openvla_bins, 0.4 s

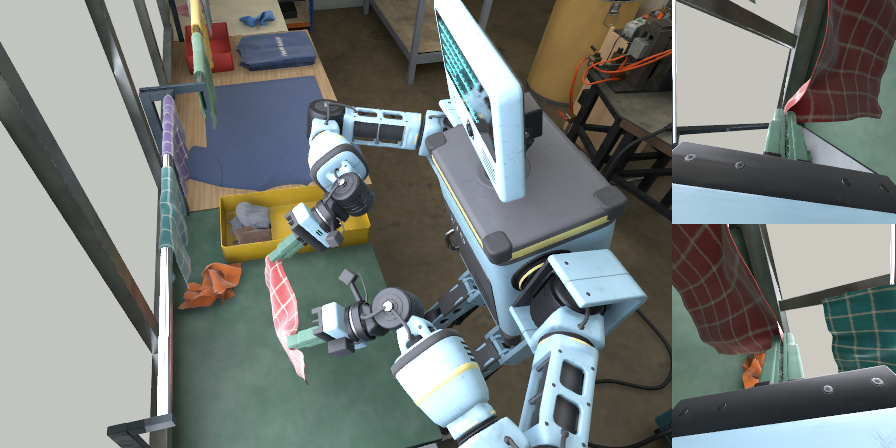R -125 70 949, -77 62 14, -51 -47 -72, 2. L -74 216 822, -86 35 38, 51 47 72, 2. Base. Camera 1086, 2 -66 -75

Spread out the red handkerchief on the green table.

102 117 165 136 152 109 0 103 121 162 135 151 106 0 128 128 128
